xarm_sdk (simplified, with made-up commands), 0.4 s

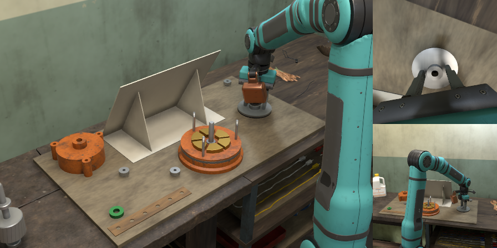R 587 -281 36, 0 0 -100, -87 -50 0, 50. Camera -311 791 841, 64 -55 -54, -65 -76 0
arm.set_servo_cartesian([587.2, -281.3, 35.5, -179.8, -0.1, -60.0])
arm.set_gripper_position(387)

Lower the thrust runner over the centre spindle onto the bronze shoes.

arm.set_servo_cartesian([587.0, -281.2, 45.8, -179.9, 0.0, -60.0])
arm.set_gripper_position(0)
